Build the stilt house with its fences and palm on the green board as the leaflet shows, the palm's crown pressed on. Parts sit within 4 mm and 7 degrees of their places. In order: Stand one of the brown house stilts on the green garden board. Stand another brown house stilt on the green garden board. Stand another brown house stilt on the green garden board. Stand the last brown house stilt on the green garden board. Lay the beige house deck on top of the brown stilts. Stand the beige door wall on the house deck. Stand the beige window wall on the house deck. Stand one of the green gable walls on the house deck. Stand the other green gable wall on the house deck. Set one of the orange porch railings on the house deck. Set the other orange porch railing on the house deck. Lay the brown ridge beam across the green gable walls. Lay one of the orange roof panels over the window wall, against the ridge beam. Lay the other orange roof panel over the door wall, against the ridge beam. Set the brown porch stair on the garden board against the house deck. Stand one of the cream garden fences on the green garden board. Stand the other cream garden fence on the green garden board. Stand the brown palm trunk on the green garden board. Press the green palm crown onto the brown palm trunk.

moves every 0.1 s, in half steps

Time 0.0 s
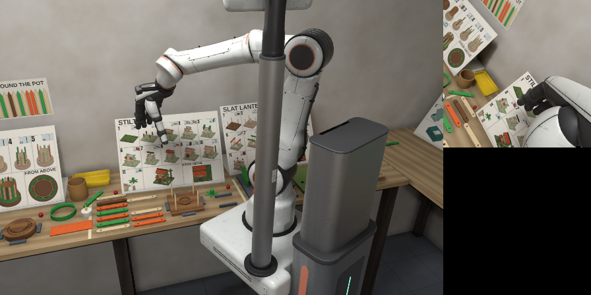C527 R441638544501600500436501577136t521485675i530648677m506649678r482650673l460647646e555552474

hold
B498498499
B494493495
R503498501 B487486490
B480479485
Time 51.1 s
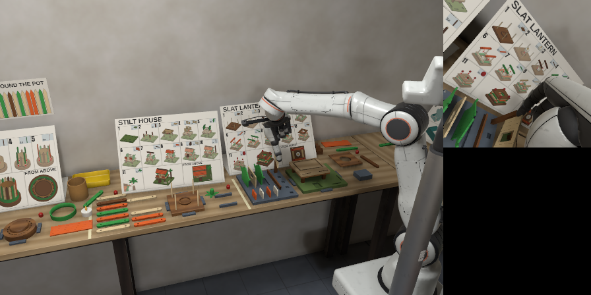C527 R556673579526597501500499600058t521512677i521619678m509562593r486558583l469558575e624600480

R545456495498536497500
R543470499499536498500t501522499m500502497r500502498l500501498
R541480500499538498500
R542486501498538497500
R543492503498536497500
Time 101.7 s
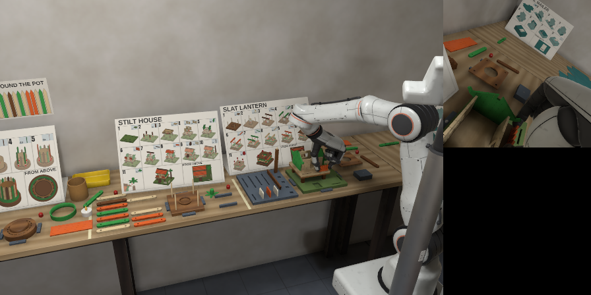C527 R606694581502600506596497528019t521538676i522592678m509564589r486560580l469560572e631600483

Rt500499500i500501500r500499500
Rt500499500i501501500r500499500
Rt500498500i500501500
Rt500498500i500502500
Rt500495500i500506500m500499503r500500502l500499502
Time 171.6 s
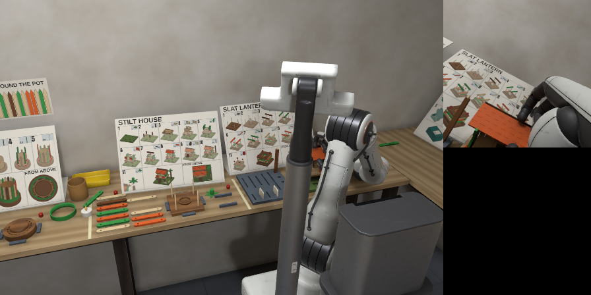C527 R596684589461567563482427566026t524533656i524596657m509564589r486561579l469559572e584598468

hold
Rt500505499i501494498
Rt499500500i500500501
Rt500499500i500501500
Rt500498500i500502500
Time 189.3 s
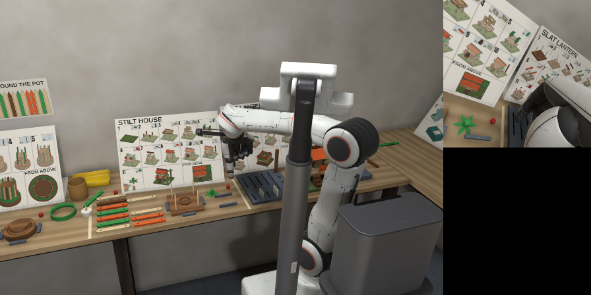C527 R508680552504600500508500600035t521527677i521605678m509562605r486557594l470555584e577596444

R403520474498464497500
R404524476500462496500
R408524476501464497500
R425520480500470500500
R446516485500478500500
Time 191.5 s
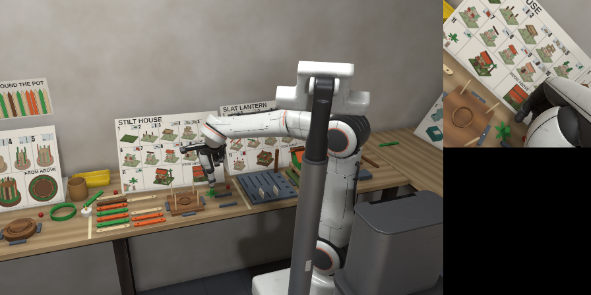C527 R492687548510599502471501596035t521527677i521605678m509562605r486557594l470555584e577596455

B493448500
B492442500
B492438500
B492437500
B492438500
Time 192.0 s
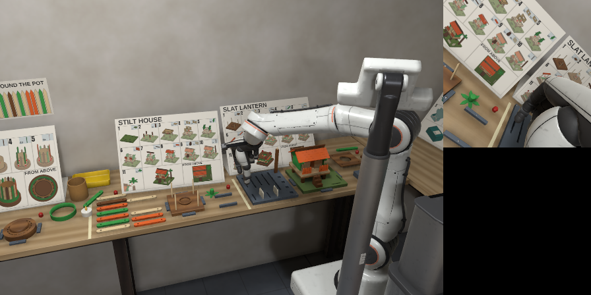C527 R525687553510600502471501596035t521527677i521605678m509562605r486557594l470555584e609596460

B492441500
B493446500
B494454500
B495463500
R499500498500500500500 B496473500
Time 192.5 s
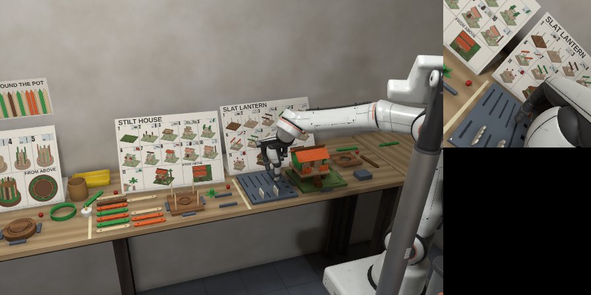C527 R551687557509600502471501596035t521527677i521605678m509562605r486557594l470555584e637596465

B498484500
hold
hold
hold
hold
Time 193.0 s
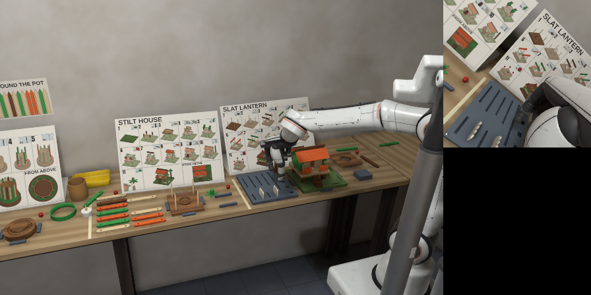C527 R553687558509600502471501596035t521527677i521605678m509562605r486557594l470555584e641596465

hold
R504516500
R506534499
R509552500
R509558500
R507552501
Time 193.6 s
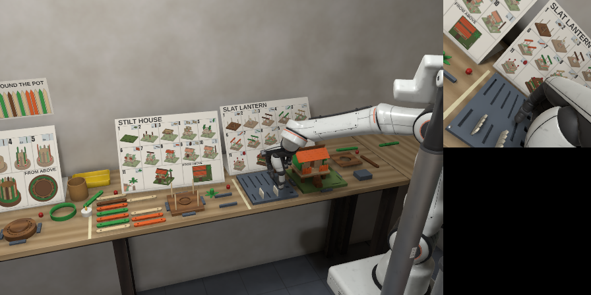C527 R554698558510600502471501596035t521527677i521605678m509562605r486557594l470555584e639596467

R504538500
R503520501
hold
R502498499
hold
R502500499t500503500i500496500
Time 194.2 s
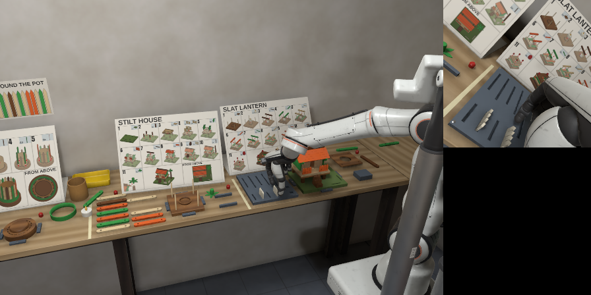C527 R555703558509600502471501596035t521527677i521605678m509562605r486557594l470555584e637596468

R502510499t500505500i500494500
R502518499t500505500i500494500
R502514499501500502500t500505500i500494500
Rt500504500i500494500
Rt500504500i500494500
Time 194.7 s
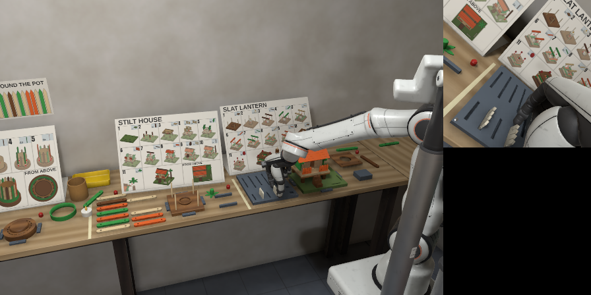C527 R555706558509600503471500596024t522534677i522597678m509562605r486557594l470555584e637596468

Rt500504500i500493500
Rt500504500i500493500
Rt500505500i500499499
Rt500503499i501493498
Rt500510497i501486496m500500497r500500497l500501497
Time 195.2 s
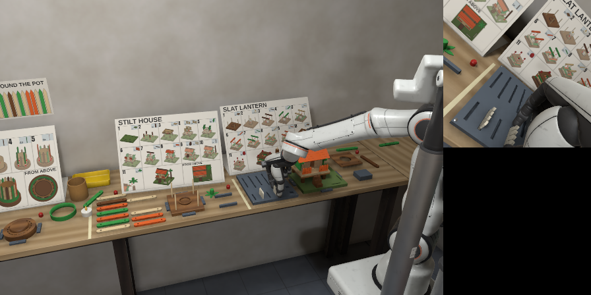C527 R555706558509600503471500596019t522537677i522594678m509562606r486557594l470555584e637596468

Rt501517496i503480495m500499495r500500496l501500496
Rt501519495i503479494r500500496l501501496
R502494499m500500495r500500496l501501496
R507470501m500500495r500500496
R516442505r500501496l500501497
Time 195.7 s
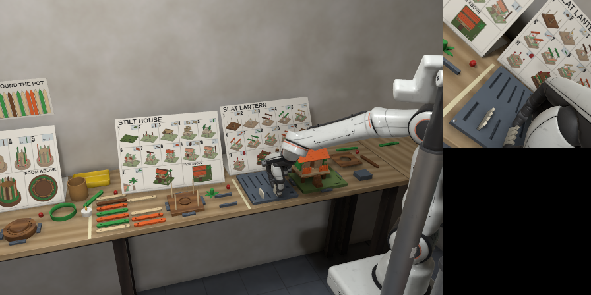C527 R555704558509600503471500596018t522538676i522592678m509562598r486557587l470557578e638596468

R536422514498500501500m500500496r500501496l500501497
R555416524497500499500m500500496r499501496l500501497
R570416530497500499500
R575424531497500499500m500500496r499501497l500501497
R587440536
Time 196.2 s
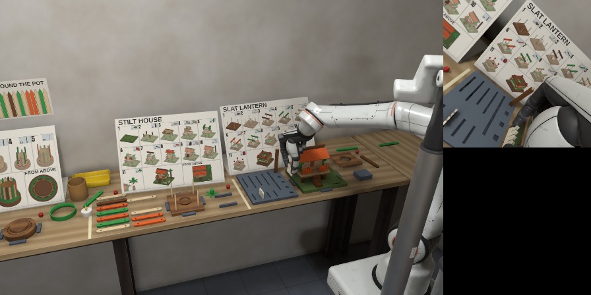C527 R570682564508600501471502596017t522538676i521592678m510561592r486558582l469558574e647596459

R593458539496500497500m500501497r500502498l500501498
R600476542
R602490543m500502499r500502499
R602500543499500498500
R602500543498500497500
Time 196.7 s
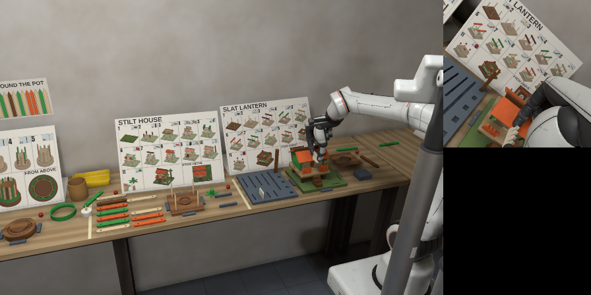C527 R596676575508600498470504595018t522538676i521592678m510563589r486560580l469560572e648597453

R602500543498502497500
R602506543499502498500
R591530538499500498500
R575556531
R548584519
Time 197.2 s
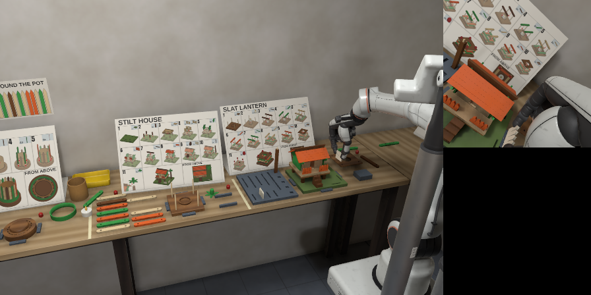C527 R621683585508600496471507595019t521538676i521592678m510564589r486561580l469560572e643596458

R518598508501500497500
R502588499
R498566497
R498536497
R499514498
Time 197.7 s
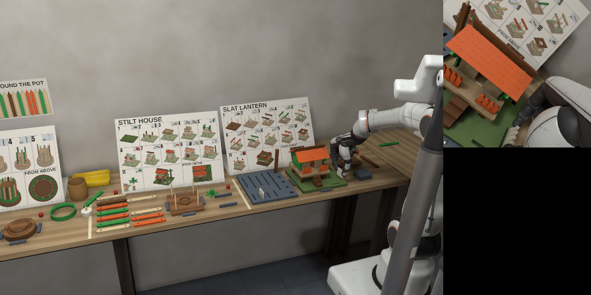C527 R624702586509599495471507595019t521538676i521592678m510564589r486561580l469560572e643596464

R499502498
R499500498
hold
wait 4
R499498498
hold
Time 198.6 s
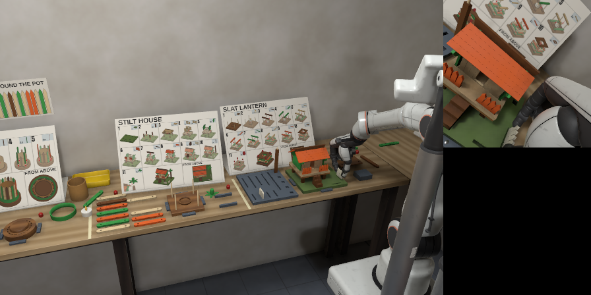C527 R624703586509599496471507595019t521538676i521592678m510564589r486561580l469560572e643596464

hold
R500500500
hold
R500500500503500501500
R501502497506500503500
R503510496506500503500
R503520498
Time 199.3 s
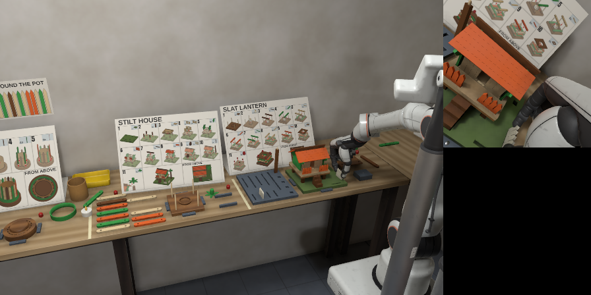C527 R623704586508600499471503596019t521538676i521592678m510564589r486561580l469560572e643596463

R502520499
R500512500
hold
R501502497
R501502497500500500500
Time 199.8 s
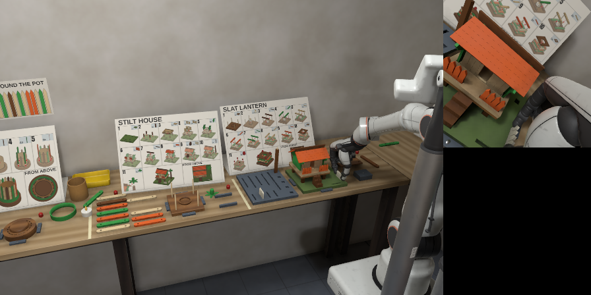C527 R624706586508600500471502596019t521538676i521591678m510564589r486561580l469560572e643596464

hold
Rt501510498i501490498
Rt500500501i500500501
Rt500499500i500501500
Rt500499500i500501500
Rt500498499i500502499
Rt500498500i500503500
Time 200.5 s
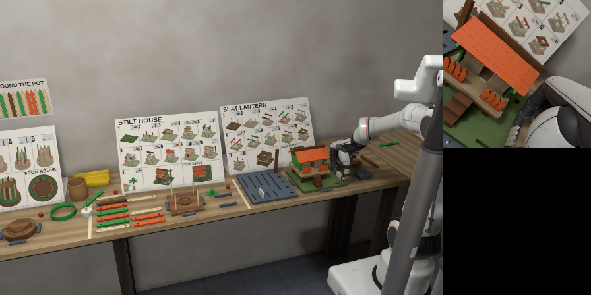C527 R623706586508600500471502596023t521535676i521594678m510564589r486561580l469560572e643596464

Rt500492500i500512500m500498504r500499502l501497503
Rt500492500i500516500m500496506r500497509l500498504
Rt500494500i500516500m499499512l501497508
Rt500498500i500511500m499500509r500499504l500499505
Rm499501508r500500503
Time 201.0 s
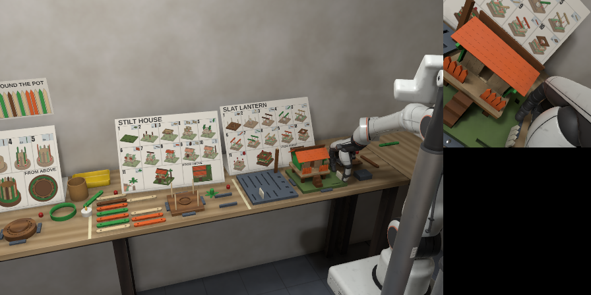C527 R623706586507600500471502596038t521527677i521610678m509561601r486558588l469556580e643596464

Rm500501504r500500503l501500502
Ri500501500m500501503l501500502
R500500500r500500503l501500502
R500484500i500499500m500500501r500500503l500500503
R500458500i500498500
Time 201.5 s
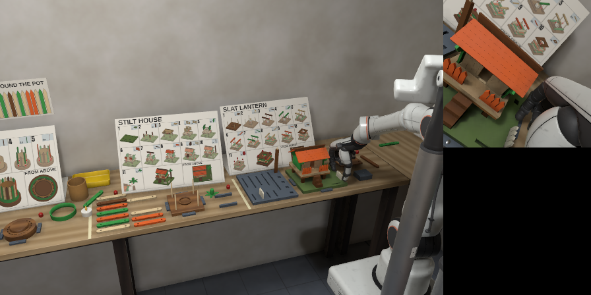C527 R623704586508600500471503596038t521527677i521610678m509562605r486558593l469556583e643596463

R502428499i500496500
R502406499i500496500
R494398497
R480396493498500501500
R458414482497500504500
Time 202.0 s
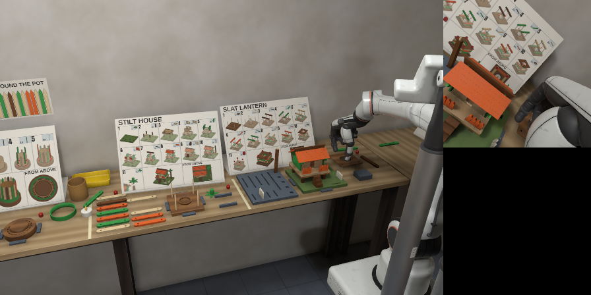C527 R620679585507600500471502596036t521527677i521606678m509562605r486558594l469556584e644596455

R430448470497500506500
R410472463498500508500
R405490462498500508500
R404498460498500508500
R404500460496500509500
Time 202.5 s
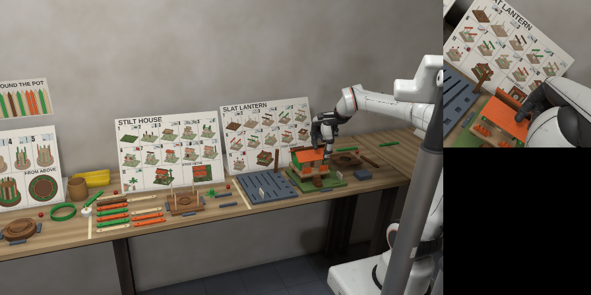C527 R596674575501600499471502596036t521527677i521606678m509562605r486558594l469556584e647597451

R404500460497498511500
R402500461497498511500
R404502460497500511500
R404506460497500511500
R407518461497500511500
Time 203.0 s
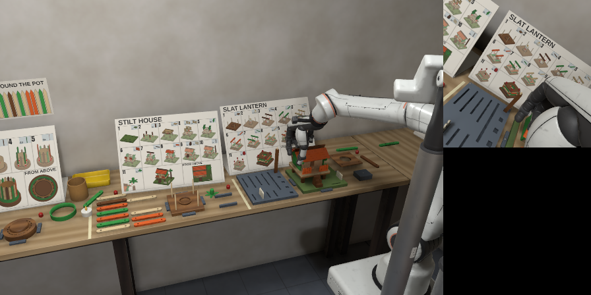C527 R569675565493600497471501596036t521527677i521606678m509562605r486558594l469556584e649597454

R412534462497500511500
R419552466498500508500
R428564470498500508500
R434576473498500508500
R438580475499500510500
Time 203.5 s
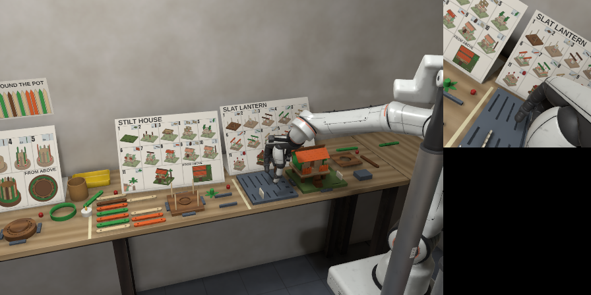C527 R547691556487599495471501596036t521527677i521606678m509562605r486558594l469556584e644596463

R449574478
R466562485498500505500
R484542493
R496520497
hold
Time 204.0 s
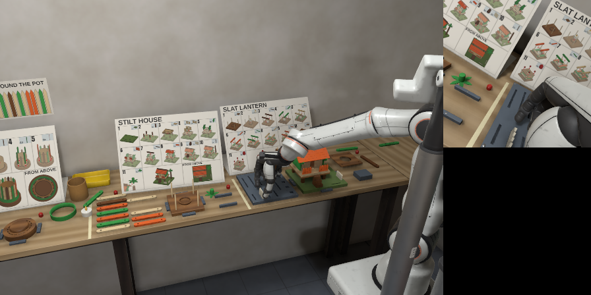C527 R540703553484599494471501596036t521527677i521606678m509562605r486558594l469556584e637596468

hold
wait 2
R503498501
R505498502
hold
R503498501
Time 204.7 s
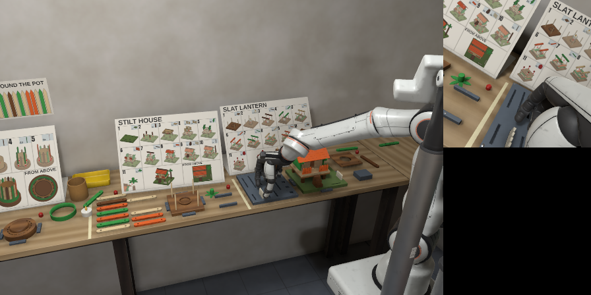C527 R541703553484599494471501596036t521527677i521606678m509562605r486558594l469556584e638596468

hold
hold
R502510499t500503500i500498500
R502520499t500505500i500496500
R502516499t500505500
Rt501504500i500496500
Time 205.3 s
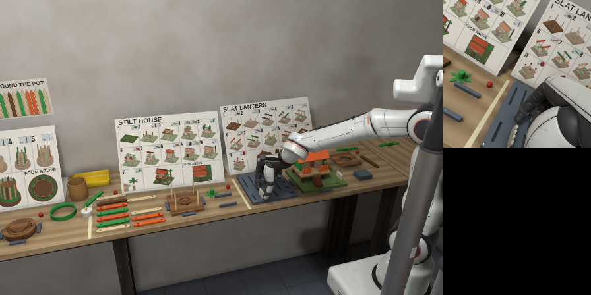C527 R541706553484599494471501596031t521531677i522604678m509562605r486558594l469556584e637596469

Rt500504500i499497500
Rt500504500i500497500
Rt500504500i500496500
Rt500504500
Rt500504500i500496500
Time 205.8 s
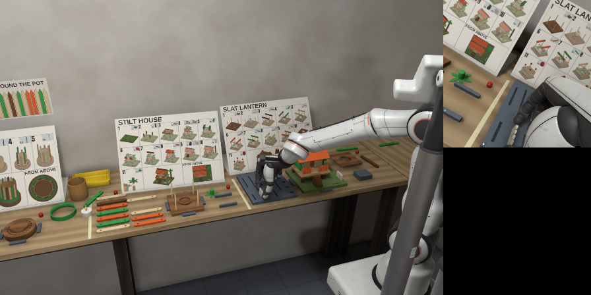C527 R541706553484599494471501596023t522537677i522599678m509562605r486558594l469556584e637596469

Rt500504500i500496500
Rt500504500
Rt500499500i500496500
R503494501t500503499i500497499
R505474502501502502500t501511497i501491498m500500497r500500497l501500498
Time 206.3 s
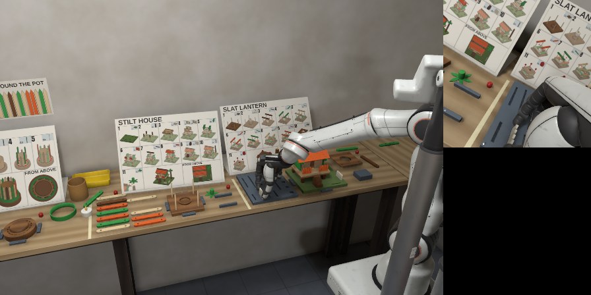C527 R541706554484599494471501596019t521538677i522596678m509562605r486558594l469556584e637596469

R514450504501506502500t501519495i501485496m500499495r500500496l501501496
R534438508500518500500t502519495i502483496r500500496
R554442511500530500500t501518496m500500495r500500496l501501496
R563446515502536499500m500500495r500500496l501501497
R564450516501536497500r500501496l501501497
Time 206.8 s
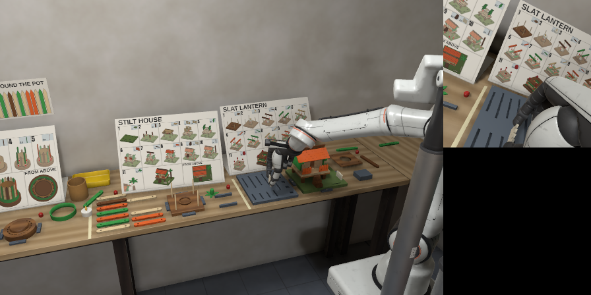C527 R549693556482598498488500599016t522541676i522595678m509562599r486558588l470557579e645596462

R564458516501536497500m500500496r500501496l500501497
R562468516501536497500m500500496r500501496l500501497
R562476516501536497500
R562484516501536497500m500501496r499501496l500501497
R562492516501536497500
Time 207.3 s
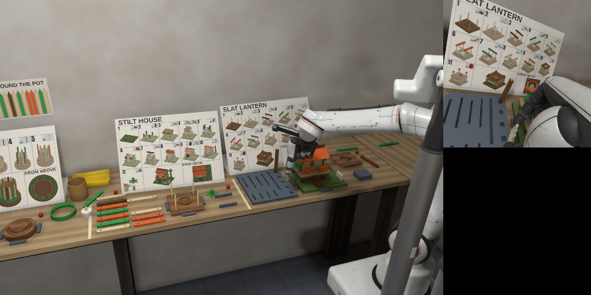C527 R567683561483598506525499597016t521542676i522595678m509562592r486559582l470559574e650596457

R563496517501536497500
R564498516501536497500m500502498r500502498l500500499
R562500516501536497500
R562502516501536497500
R562504516501536497500
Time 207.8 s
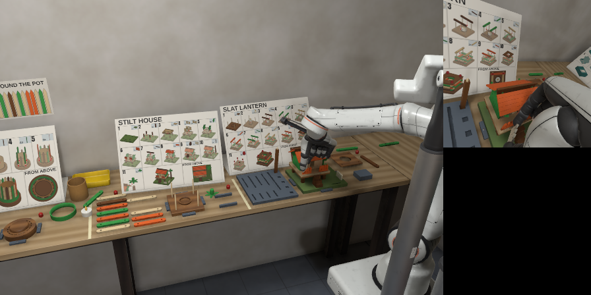C527 R584682565486598512556498583017t521542676i522595678m509564589r486561579l469559572e650596457

R562506516500536496500
R563512517500536496500
R561520518501536497500
R563528517501536497500
R562536516501536497500
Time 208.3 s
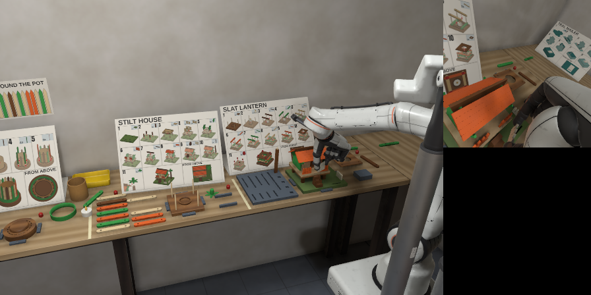C527 R601686570492598516580497560017t521542676i522595678m509564589r486561579l469559572e646596460

R560544517500536496500
R560552517498536497500
R557554516499534498500
R545548511501528497500
R529538507501518497500
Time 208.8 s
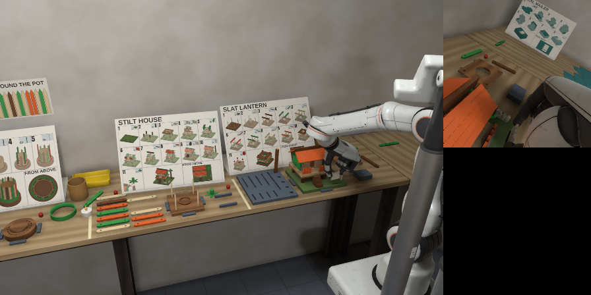C527 R617699574498599517595496532017t521542676i522595678m509564589r486561579l469559572e639596469

R514524504501508497500
R505510502
hold
R502500499500500500500
hold
hold
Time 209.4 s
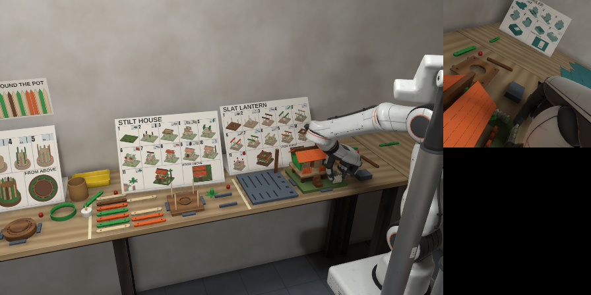C527 R618702575500599517596495529017t521542676i522595678m509564589r486561579l469559572e638596471

hold
hold
R499498498
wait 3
R502502499
R501506497
R501516497
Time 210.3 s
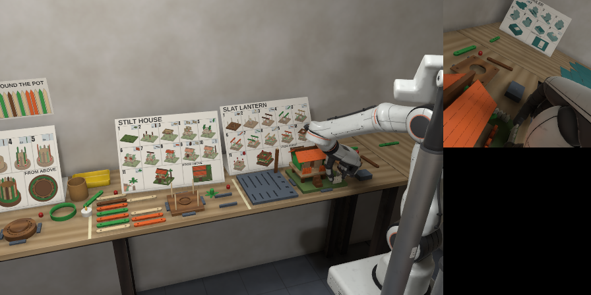C527 R618703574500599517596495529017t521542676i522595678m509564589r486561579l469559572e638596471

R502522499
R502518499
hold
R502502499500502500500
Rt503516495
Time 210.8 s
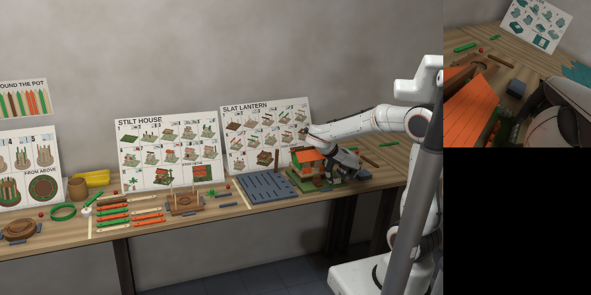C527 R618706574500599517596495528017t521542676i522595678m509564589r486561579l469559572e637596473

hold
Rt502512497i501487497
Rt500504499i500496499
Rt499500500i500501500
Rt500499500i501501500
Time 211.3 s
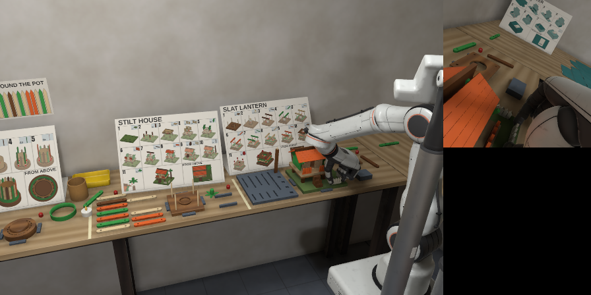C527 R618706574500599517596495528018t521541676i521597678m509564589r486561579l469559572e637596473

Rt500498500i501501500
Rt500497501i500501500
Rt500492501i500504500m500499503r500499502l500499502
Rt500490501i499505500m500499508
Rt500489501i500503500m500499508r500497509l501497507
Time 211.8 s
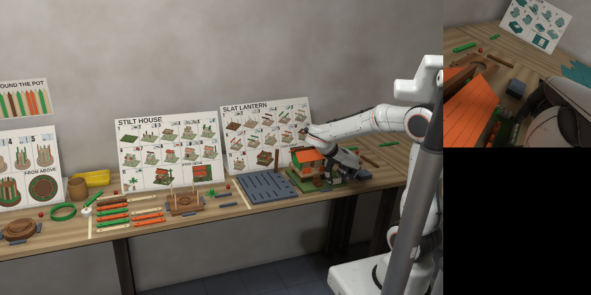C527 R618706574500599517596495528024t521537676i522602678m509563592r486560581l468559574e637596473

Rt500490501i500499500m500500509r500498506l501499504
Rt500491500m500499508l501498507
Rm500500503r500500503l501499506
R499498498m500500503
R499484498m500500503r500500503
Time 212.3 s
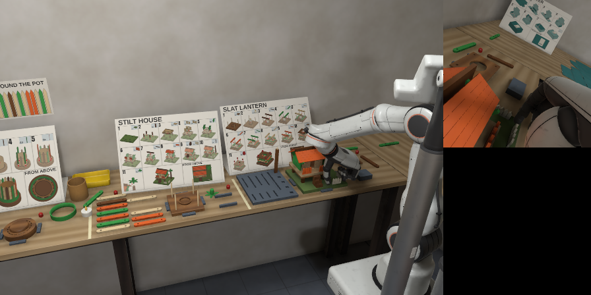C527 R618706574500599517596495528032t521528676i522601678m509563602r486558589l470556583e637596473

R502468499t500500501m500500503r500500503l500500501
R502462499t500504500m500499502r500500503
R502468499t500505500r500500503
R500482500t500504500l501500501
hold
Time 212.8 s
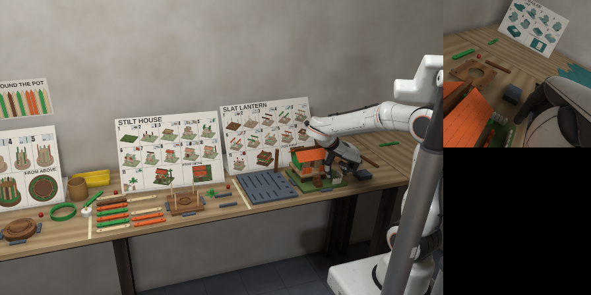C527 R618698574500599517596495528029t521531677i522601678m509561605r486558593l469556584e639596470

hold
hold
R493476504500492500500t500503500i500497500
R482448508501484502500t500508500i500492500
R472424511501476502500t500504500i500495500
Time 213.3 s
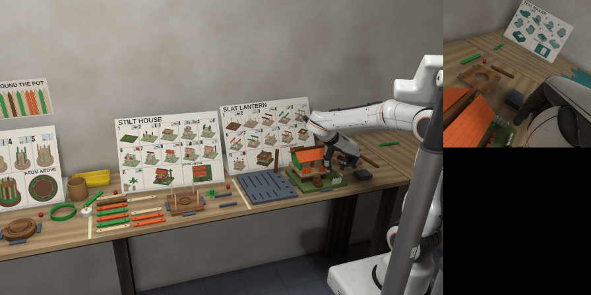C527 R615691576498599517593495536021t522537677i522596678m509561605r486558594l470556585e640596467

R466412512500472500500t500506499i500494499m500500499r500500499l500500499
R464408513501470502500t499501500i499498500m500501500r500499500l500500499
R461410517501468502500t499504500i499496500l500499500
R460426518501468502500t500503500i500496500l500500501
R457442517499466503500t500504500i500495500
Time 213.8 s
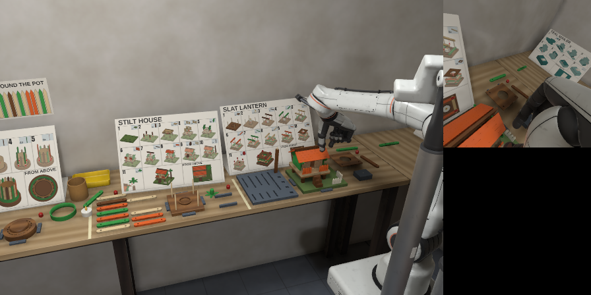C527 R604668580493599515579496562013t521542677i522591678m509562605r486557594l470555585e644596462

R457460517499464503500t501506498i501493498m499500499r500501499l500501499
R457472517502464503500t500501500i500499500m499500500r500501500l501500500
R457482517502464503500t500503499i500497499l501500499
R456488520502464503500t500507498i501492498m500500497r499500497l501500497
R456496520500464504500t500499500i499500500m500500501r499500500l500499500
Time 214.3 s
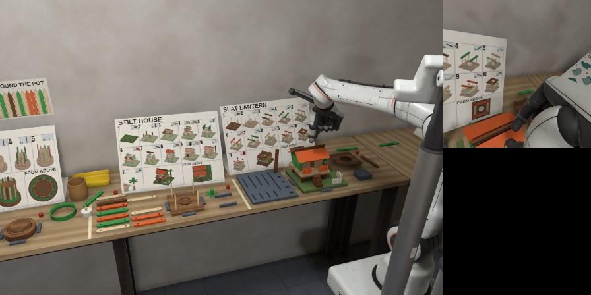C527 R591662585487599511553497585002t522549675i523582676m509562603r486557592l470556583e644596462

R457500517500464504500t500503499i500497499m500500499r500500499l500500499
R458502519500466504500t500495502i499507502m500500502r500500502l500500502
R456504520500466504500t500500501i500501500r500500501l500501500
R455508518500464504500t500504499i501496499m500500497r500501497l501501497
R457512517500464504500t500498501i500502501m499500501r500500501l501500501
